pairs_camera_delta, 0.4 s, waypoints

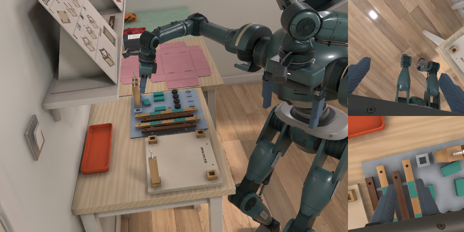R -132 -117 1452, -18 84 52, -9 -54 84, 32. L 260 -9 786, 8 83 55, -65 -37 66, 110. Base. Camera 840, -8 -83 -55

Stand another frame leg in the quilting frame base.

R: position x=-14 y=-45 z=+83 rotation rx=+0.2 ry=+0.1 rz=+0.0 | L: position x=+0 y=+0 z=+0 | base forward=+0 left=+0 turn_left=+0.0
